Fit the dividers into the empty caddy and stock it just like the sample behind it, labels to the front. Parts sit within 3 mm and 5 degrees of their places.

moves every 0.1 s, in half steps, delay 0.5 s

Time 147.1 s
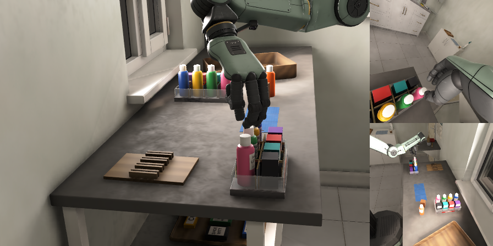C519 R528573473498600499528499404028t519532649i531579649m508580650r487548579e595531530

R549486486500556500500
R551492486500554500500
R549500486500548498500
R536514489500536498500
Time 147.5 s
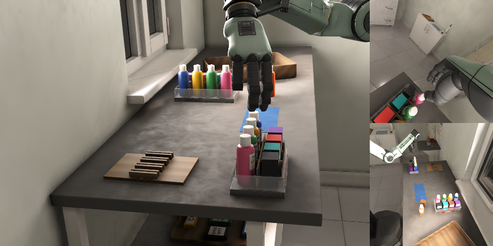C519 R534565472499600500488500401028t519532649i531579649m508580650r487549580e607541532

R520522495500524500500
R508516498500512500500
hold
hold
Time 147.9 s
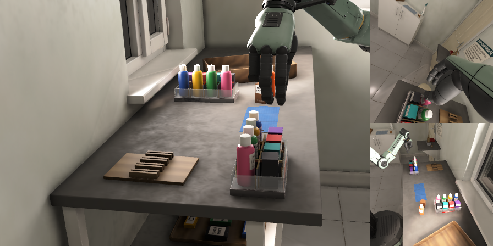C519 R545563469500600500449500414028t519532649i531580649m508580650r487549580e622550532

hold
hold
hold
hold
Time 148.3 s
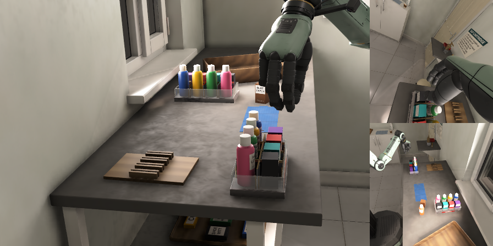C519 R548567468500600500439499421028t519532649i531580649m508580650r487549580e628552533

hold
hold
hold
hold
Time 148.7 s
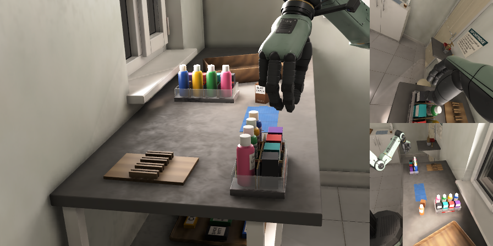C519 R548567468500600500439500420028t519532649i531580649m508580650r487549580e627552533

hold
hold
hold
hold
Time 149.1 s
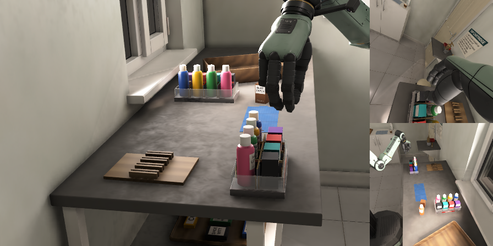C519 R548567468500600500439500420028t519532649i531580649m508580650r487549580e627552533

done
